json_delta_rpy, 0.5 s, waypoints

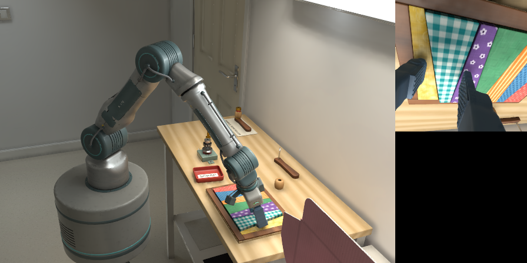R 268 -507 45, 42 4 -91, 44 86 24, 51. Base. Camera -595 -1108 844, 63 64 -45, 72 -70 1

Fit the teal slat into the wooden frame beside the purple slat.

{"arm": {"position": {"x": -15.4, "y": 26.4, "z": 92.8}, "rotation": {"roll": -9.9, "pitch": 5.9, "yaw": -2.3}, "grip": 0.88}, "base": {"forward": -0.1, "left": -0.2, "turn_left": 0.0}}
